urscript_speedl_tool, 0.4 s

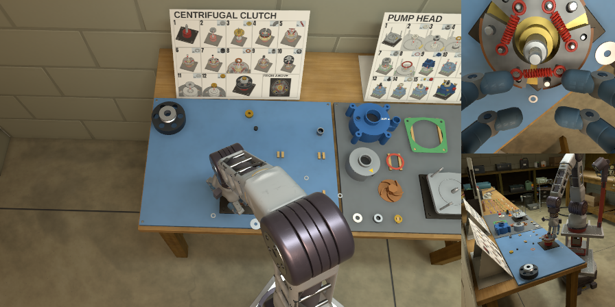R -3 1121 356, 0 100 -1, 69 0 -72, 38, tips 18 -27 131, 18 27 130, -18 22 129, -18 -22 129. Base. Camera 1199, 0 92 40, 100 0 0

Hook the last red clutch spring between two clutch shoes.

speedl(in_tool([-0.002, -0.001, 0.020, 0.00, 0.00, 0.03]), a=5)
rq_move(207)
set_thumb([0.000, 0.000, 0.000])
set_index([0.000, 0.000, 0.000])
set_middle([0.000, 0.000, 0.000])
set_ring([0.000, 0.000, 0.000])
set_base([0.000, 0.000, 0.000])
